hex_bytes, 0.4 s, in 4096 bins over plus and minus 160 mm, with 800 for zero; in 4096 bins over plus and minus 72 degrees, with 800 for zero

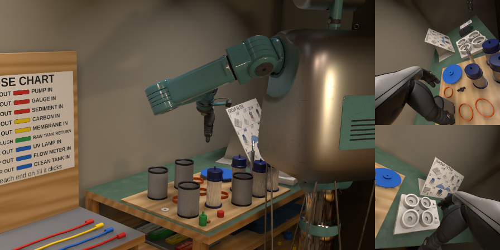R 494 410 1956, 0 100 0, -34 0 94, 96, tips 15 -12 123, 21 106 124, 4 106 125. L 91 418 1782, 0 100 -1, -6 -1 -100, 79, tips 15 0 124, 24 -94 125, 6 -94 125. Base. Camera 658, 1 21 98, 100 -3 0

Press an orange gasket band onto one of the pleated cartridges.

80080080080080080000080080080080080080080080080072C7DCC6A7FD801A7832880082E7F98008008008007EB800800800800
